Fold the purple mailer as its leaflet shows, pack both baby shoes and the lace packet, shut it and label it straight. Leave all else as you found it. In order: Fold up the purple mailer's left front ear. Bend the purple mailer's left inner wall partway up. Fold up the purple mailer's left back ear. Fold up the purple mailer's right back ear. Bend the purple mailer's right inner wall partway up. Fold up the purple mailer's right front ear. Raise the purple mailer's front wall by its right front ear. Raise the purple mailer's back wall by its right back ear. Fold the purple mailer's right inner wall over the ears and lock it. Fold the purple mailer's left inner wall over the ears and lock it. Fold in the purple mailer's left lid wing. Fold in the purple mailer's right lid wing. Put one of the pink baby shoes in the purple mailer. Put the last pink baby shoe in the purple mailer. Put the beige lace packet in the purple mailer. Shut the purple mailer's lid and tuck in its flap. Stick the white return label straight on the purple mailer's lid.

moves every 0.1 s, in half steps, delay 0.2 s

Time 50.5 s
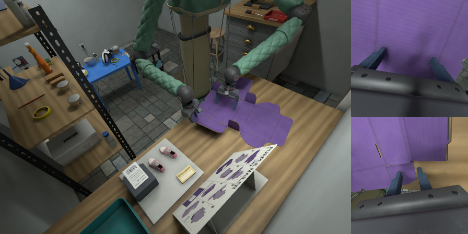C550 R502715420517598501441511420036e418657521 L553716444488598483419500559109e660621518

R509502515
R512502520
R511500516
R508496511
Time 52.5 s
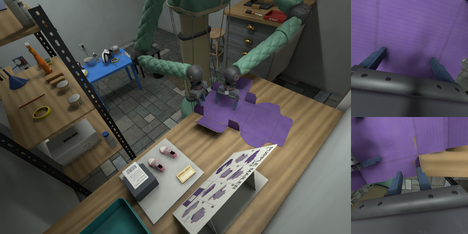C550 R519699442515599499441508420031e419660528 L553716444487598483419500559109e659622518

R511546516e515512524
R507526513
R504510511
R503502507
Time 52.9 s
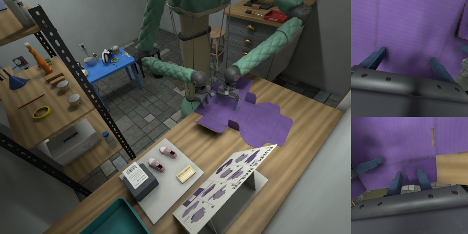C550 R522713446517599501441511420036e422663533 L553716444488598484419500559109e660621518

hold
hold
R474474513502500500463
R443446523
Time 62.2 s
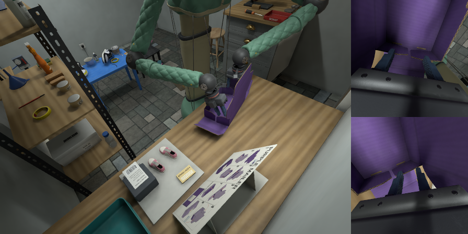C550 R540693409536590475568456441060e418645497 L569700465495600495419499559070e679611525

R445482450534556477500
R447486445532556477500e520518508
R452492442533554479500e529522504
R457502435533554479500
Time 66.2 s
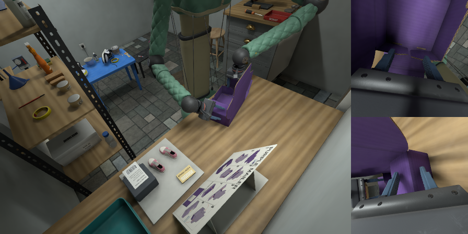C550 R542698414578562509456564437051e443670523 L569700465495600495419499559070e679611525

R503510506466500523500
R503512506466500523497
R503514506468500523500
R503512504473500519500
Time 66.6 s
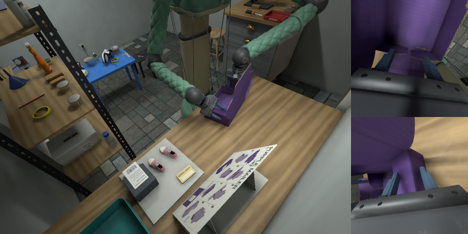C550 R542701415567574493448540425049e439670527 L569700465495600495419499559070e679611525

R503510504478500514500
R500508502482500512500
R500508502482500514500
R498514500477500517503
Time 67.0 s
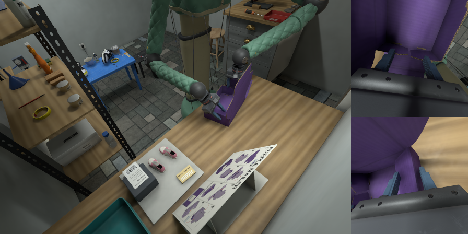C550 R543703415557579479444519420048e437669529 L569700465495600495419499559070e679611525

R498520498473500518500
R495522495480500514500
R492520489491500508500
R491516485496500503500
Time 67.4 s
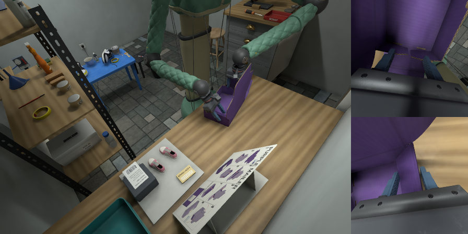C550 R542708415549581467443501418051e437670532 L569700465495600495419499559070e679611525

R491512487
R492506491
hold
R498498500498500500497
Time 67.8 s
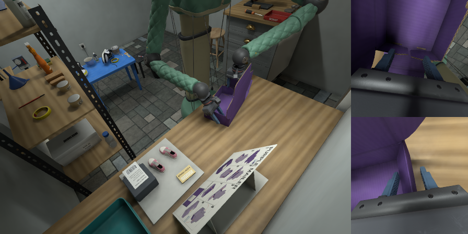C550 R540710412548581467443501418052e436670531 L569700465495600495419499559070e679611525

hold
hold
hold
hold
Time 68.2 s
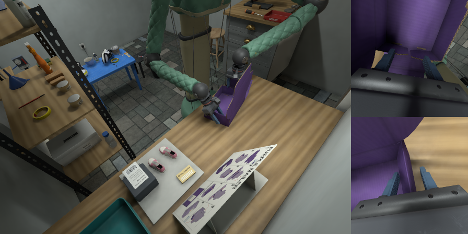C550 R540710412549581466443500418050e436670531 L569700465495600495419499559070e679611525

hold
R498498500500500502460
R498498500500500502460
R497496494498502500477
hold
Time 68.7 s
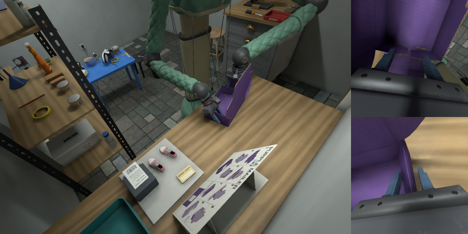C550 R540710413548581467443500418017e436670531 L569700465495600495419499559070e679611525

hold
hold
hold
R502504502500500500492
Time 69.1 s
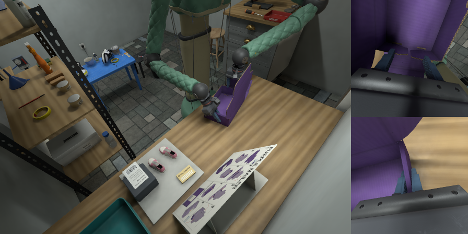C550 R540710412548581466442500418011e436670531 L569700465495600495419499559070e679611525

R502512502498500498500
R502516502498500498497e515508503
R503524504
R503528504
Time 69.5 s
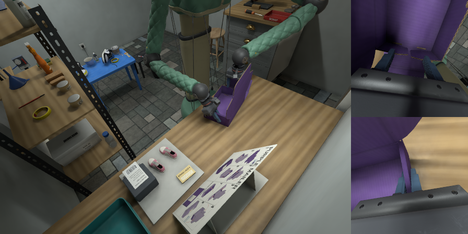C550 R540711412548581466443500418009e437670531 L569700465495600495419499559070e679611525

R503528504
R503520504
R503512504
R503504504
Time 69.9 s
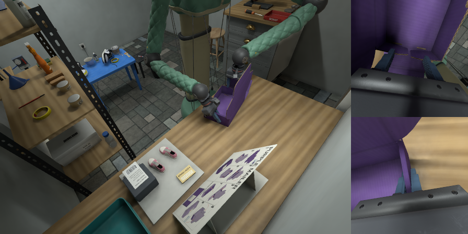C550 R540711412548580466443499418009e437670531 L569700465495600494419499559070e679611525

R503500504
R503506504
R503514504
R503522504
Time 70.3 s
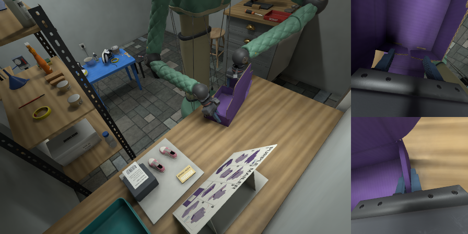C550 R540711412548581466443500418009e437670531 L569700465495600495419499559070e679611525

R503532504
R503538504
R503542504
hold
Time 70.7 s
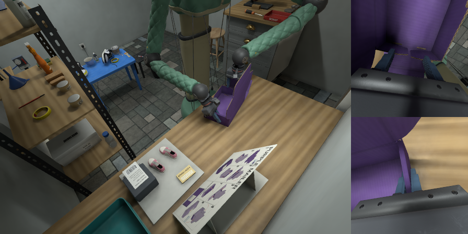C550 R540711412548581466443499418009e437670531 L569700465495600494419499559070e679611525

R503538504500500498504
hold
hold
hold
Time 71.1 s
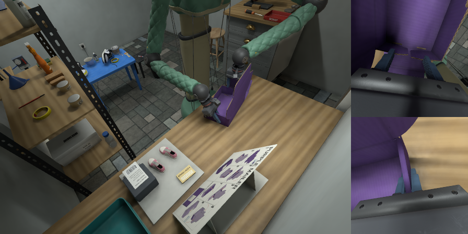C550 R539712412546582467443499418009e437670530 L569700465495600494419499559070e679611525

hold
hold
L498496509502500498506
L500474512500496498500
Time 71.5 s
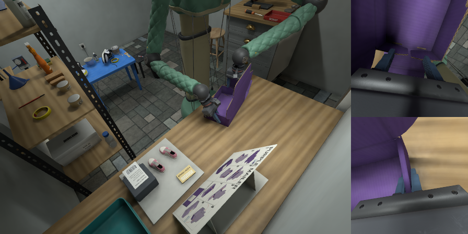C550 R539713412546582467443499418009e437670530 L569700465495600494419499559070e679611525

L511466524490476500500e525496524
L526468540482456501500
R507532503 L535478552478446504500
L539478554476444505500
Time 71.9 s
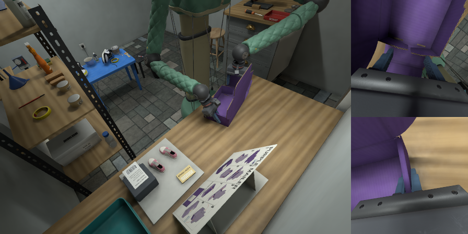C550 R539713412546583467443499418009e437670530 L572694472497599485409503541076e684611530

L537480554476444503500
L539482552478444502500e529532576
L546494550478444502500e528532580
L556506546476444503500e525534589
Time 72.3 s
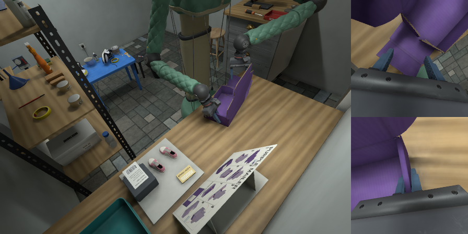C550 R539713412546583467443499418009e437670530 L580690481502596471400504505076e692619548

L561514549476444503500e523536595
L563516551478446502500e519534596
L565518550478444502500e514534595
L563520549476444503500e509530590
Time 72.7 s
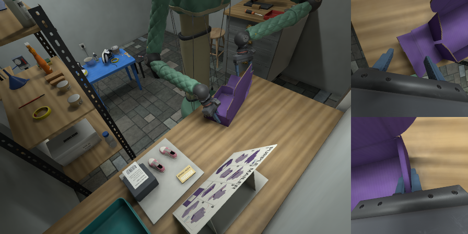C550 R539713412546583467443499418009e437670530 L593692491514590458406499465076e697626567

L552530545476446503500e499534578
L536542536478448502500e482544565
L510566522480450502500e457562543
L489576506482456501500e443568519
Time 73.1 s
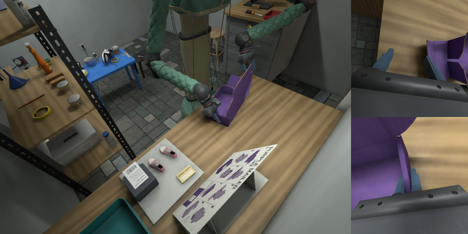C550 R539713412546583467443499418009e437670530 L605701501532582453431486429076e697634584

L473554487484472503500e449554498
L467516466487488507500e468528484
L466490454477498517500e486510492
L464482450464502525500e498504513
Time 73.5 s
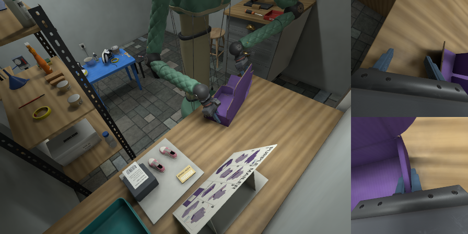C550 R539713412546583467443499418009e438670530 L600710498538579451445477420076e687644586

L469482457460502526500e500504522
L472482461462500526500e498506523
L473486465464500525500e496508523
L472484463464502523500e494510520
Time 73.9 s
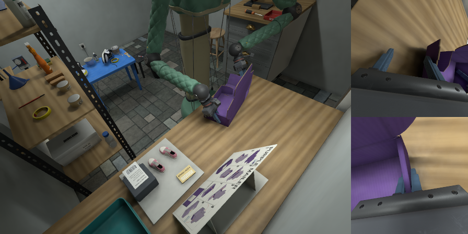C550 R539713412546583467443499418009e438670530 L593706488522567430453444431076e686645589

L464482452467502521500e482516503
L456480439471500518500e473522485
L455480437482500512500e467522468
L461484445e470518459
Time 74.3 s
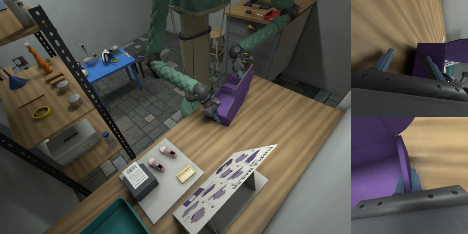C550 R539713412546583467443499418009e438670530 L587703479514554417462425445076e683649590

L464490452e473512454
L469494457e474510458
L479498474e482506473
L492500491
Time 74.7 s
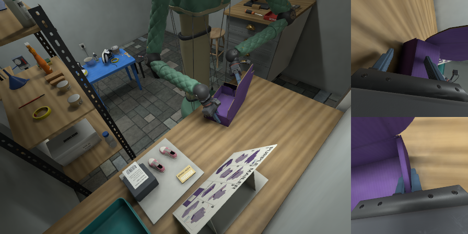C550 R539713412546583467443499418009e438670530 L579700468513552415464423447076e676652582

hold
hold
L498500500500502500474
L495500495
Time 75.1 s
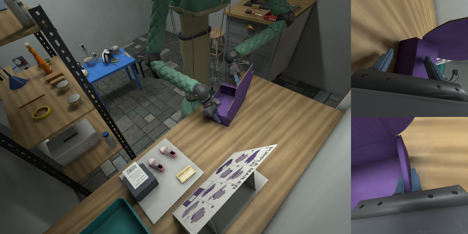C550 R539713412546583467443499418009e438670530 L579700467513552415464423447076e675652581

L489494488
L484490479
L476486470e481504465
L473490467504500497500e477504458
